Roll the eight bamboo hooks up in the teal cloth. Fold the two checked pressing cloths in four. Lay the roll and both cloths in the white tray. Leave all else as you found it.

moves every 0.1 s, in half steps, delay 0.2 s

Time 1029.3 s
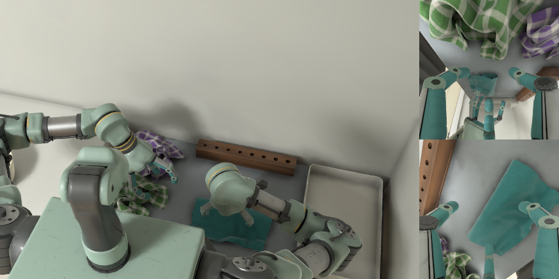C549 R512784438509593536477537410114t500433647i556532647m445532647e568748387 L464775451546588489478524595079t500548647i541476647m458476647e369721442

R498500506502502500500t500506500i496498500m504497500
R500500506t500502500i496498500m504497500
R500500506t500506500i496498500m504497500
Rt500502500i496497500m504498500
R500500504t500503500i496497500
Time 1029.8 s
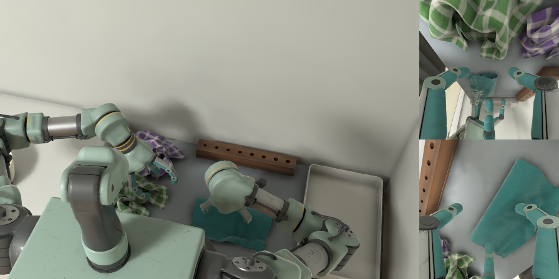C549 R512784440509593536476537410101t500441647i550529647m451528647e567748387 L464775451546588489478524595079t500548647i541476647m458476647e369721442

R500500504t500502500i497498500m502499500
R500504504t500503500
R500508502t500501500i498499500m502499500
R502512502t500507500i490494500m510494500e492518490
R502514502t500502500i500501500m500499500
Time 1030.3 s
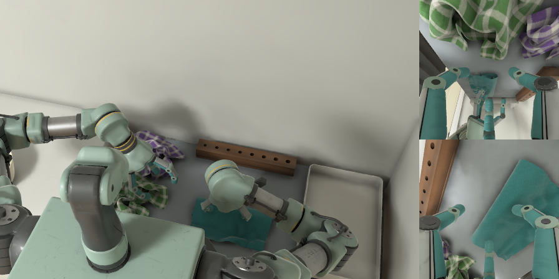C549 R512786441509593536476537410093t500444647i546527647m454527647e566749387 L464775451546588489478524595079t500548647i541476647m458476647e369721442

R502516500i502502500m498501500
R502510504i505503500
R502504508
R501500512
R503498514
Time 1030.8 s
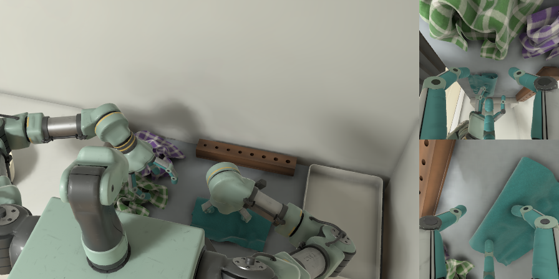C549 R513788442509593536476537410092t500446647i546527647m454526647e565752385 L464775451546588489478524595079t500548647i541476647m458476647e369721442

R503498514
R503496512
R503498512
R503498512
R503498514
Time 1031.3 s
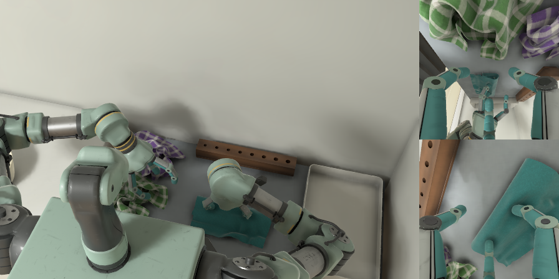C549 R513788445509593536476537410092t500446647i547527647m454527647e565752386 L464775451546588489478524595079t500548647i541476647m458476647e369721442

R503498514
R503498514
R505496514
R503496512
R503496514
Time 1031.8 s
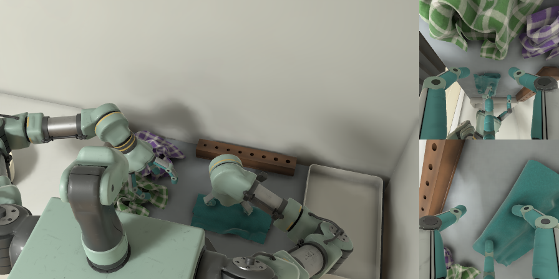C549 R514789448509593536476537410092t500446647i547527647m454527647e564751387 L464775451546588489478524595079t500548647i541476647m458476647e369721442

R503498512500500502500
R503498512
R504498508
hold
hold
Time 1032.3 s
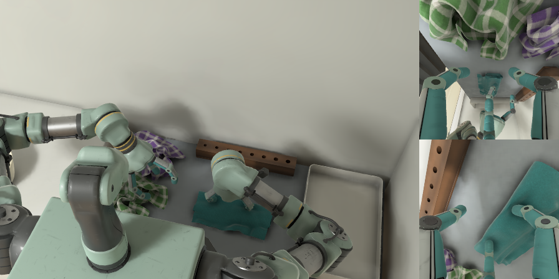C549 R515789451508593536476537410092t500446647i547527647m454527647e564751388 L464775451546588489478524595079t500548647i541476647m458476647e369721442

Rm499501500
hold
hold
hold
hold
